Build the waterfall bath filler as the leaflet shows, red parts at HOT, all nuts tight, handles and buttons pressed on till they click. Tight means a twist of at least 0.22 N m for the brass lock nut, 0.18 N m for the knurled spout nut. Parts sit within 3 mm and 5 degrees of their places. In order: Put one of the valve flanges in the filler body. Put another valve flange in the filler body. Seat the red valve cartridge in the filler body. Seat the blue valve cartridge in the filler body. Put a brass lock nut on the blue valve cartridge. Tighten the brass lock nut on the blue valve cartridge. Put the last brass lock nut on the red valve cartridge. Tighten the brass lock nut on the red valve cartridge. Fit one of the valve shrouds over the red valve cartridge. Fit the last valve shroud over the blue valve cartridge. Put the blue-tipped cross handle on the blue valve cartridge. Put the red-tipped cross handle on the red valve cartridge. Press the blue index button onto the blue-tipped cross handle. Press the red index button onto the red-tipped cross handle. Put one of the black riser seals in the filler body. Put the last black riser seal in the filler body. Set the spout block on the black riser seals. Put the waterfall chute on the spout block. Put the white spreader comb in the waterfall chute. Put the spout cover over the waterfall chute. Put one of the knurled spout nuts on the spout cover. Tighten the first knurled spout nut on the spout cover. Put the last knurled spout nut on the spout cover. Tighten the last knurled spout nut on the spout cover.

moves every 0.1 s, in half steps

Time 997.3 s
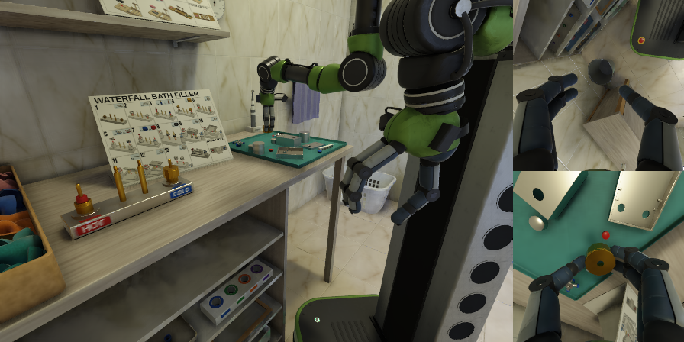C521 R511553509500600496514496401032t500476644i512525646m488524646e574501434 L543547327462593498593538505060t500539645i512462646m488462646e634481331

hold
R500500500
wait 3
B501501501
B507505508
B518514522
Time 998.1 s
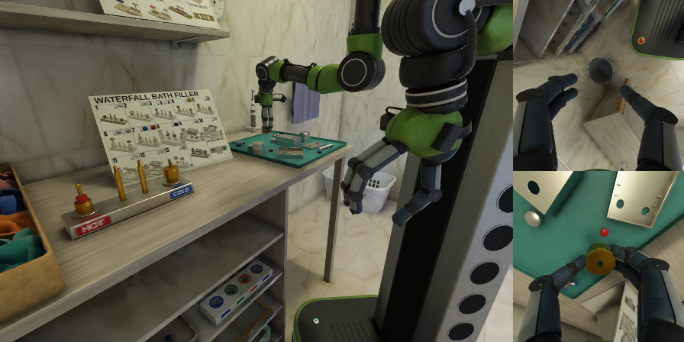C521 R508553507500600495516495401032t500476644i512525646m488524646e573501433 L543546325462593498592538506060t500539645i512462646m488462646e633481331

B530524537
B538532548
B542536553
B543536553
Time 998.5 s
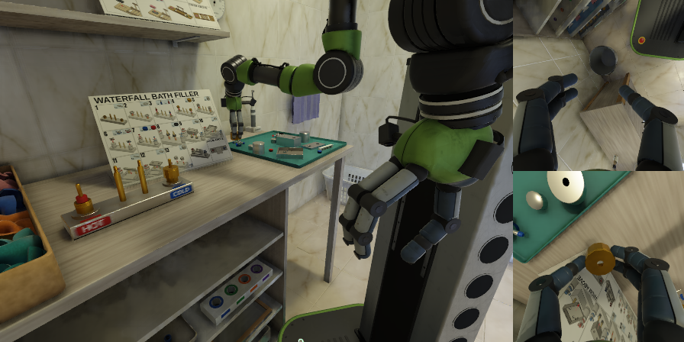C521 R474553477501600496530496405032t500476644i512525646m488524646e553501416 L535547302463593493591537519060t500539645i512462646m488462646e625482324

B538531548
B529524537
B517514523
hold
